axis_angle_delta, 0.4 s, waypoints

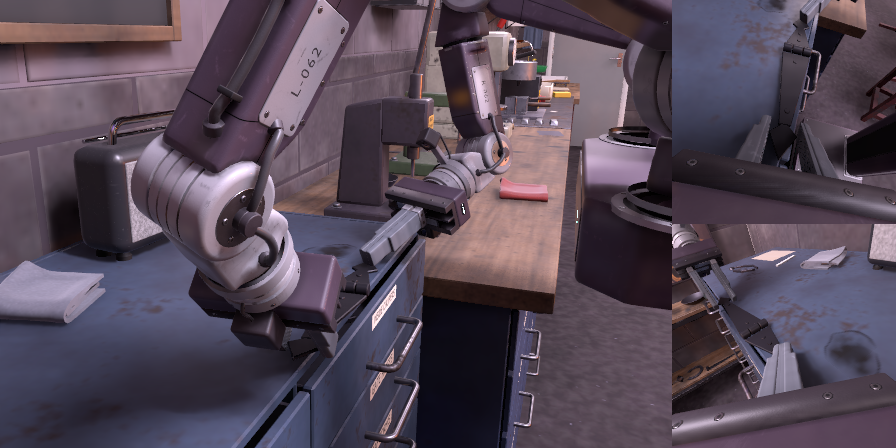R 403 -7 20, 43 81 -40, 89 -46 0, 0. L 391 252 19, 4 -70 -71, -100 -7 0, 36. Camera 174 762 300, 33 -90 -29, -94 -34 1

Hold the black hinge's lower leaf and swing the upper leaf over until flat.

right position: -0.1 0.0 -0.4; rotation: -0.75 0.66 0.01 0.7
left position: 0.1 0.0 -0.3; rotation: 0.01 0.42 -0.91 0.1; gripper: 5.6
